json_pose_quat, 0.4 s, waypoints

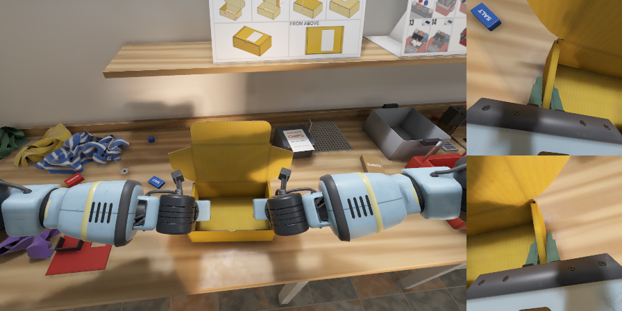R 488 -106 31, 58 1 -82, 2 -100 1, 9. L 480 113 25, 54 1 -84, 2 -100 0, 10. Base. Head 0 46. Camera 161 -1 572, 70 0 -71, 0 -100 0
{"right": {"position": [0.488, -0.106, 0.031], "rotation": [0.001, 0.953, 0.012, 0.304], "gripper": 0.009}, "left": {"position": [0.480, 0.113, 0.025], "rotation": [0.002, -0.959, -0.011, -0.282], "gripper": 0.010}, "base": [0.000, 0.000, 0.000], "head": [-0.001, 0.795]}

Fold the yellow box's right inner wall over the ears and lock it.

{"right": {"position": [0.490, -0.104, 0.012], "rotation": [-0.001, 0.953, 0.020, 0.301], "gripper": 0.008}, "left": {"position": [0.482, 0.114, 0.005], "rotation": [0.001, -0.954, -0.010, -0.300], "gripper": 0.009}}
